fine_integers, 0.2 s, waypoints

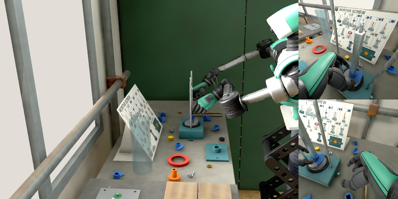R 514 -297 119, -4 50 -87, 100 8 0, 27, tips 16 18 124, 15 76 126, 6 43 75, -10 40 66, -21 39 60. L 504 -144 129, 52 -32 -79, -53 -85 0, 26, tips 15 -18 124, 15 -75 125, 7 -44 69, -10 -41 60, -22 -41 55. Base. Camera 284 1599 795, 25 -91 -32, -97 -25 -5
51447,-29678,11862,-18420,-19959,-4885,2739,1554,1751,12436,1524,7649,12553,630,4330,7468,-984,4019,6568,-2072,3897,5963,50405,-14386,12934,27081,-7778,9243,2577,1495,-1845,12448,1483,-7466,12511,675,-4377,6888,-962,-4128,6039,-2177,-4075,5469,0,0,0

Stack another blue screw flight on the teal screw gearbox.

48168,-27423,11414,-18659,-19863,-4855,2721,1547,1801,12436,1490,7634,12552,630,4332,7479,-978,4043,6594,-2077,3898,5982,46715,-12520,14895,27096,-7777,9241,2667,1507,-1763,12447,1483,-7666,12511,575,-4377,7388,-962,-4128,6239,-2195,-3994,5599,-3,1,0
